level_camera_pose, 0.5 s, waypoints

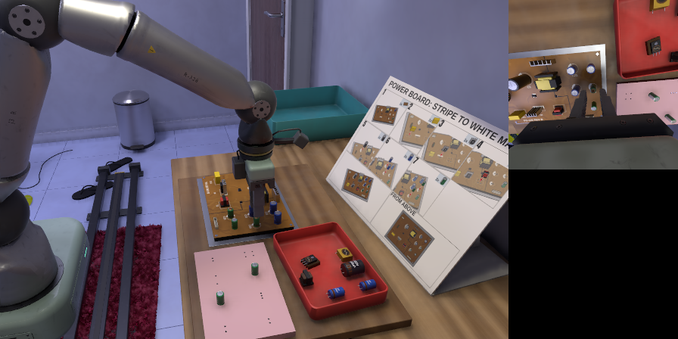R -2 482 698, 0 100 0, 21 0 -98, 24. Base. Camera 561, -1 49 87, 100 1 0
R500620425500600500521500402024 B500500500

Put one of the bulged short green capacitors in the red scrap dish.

R499628425
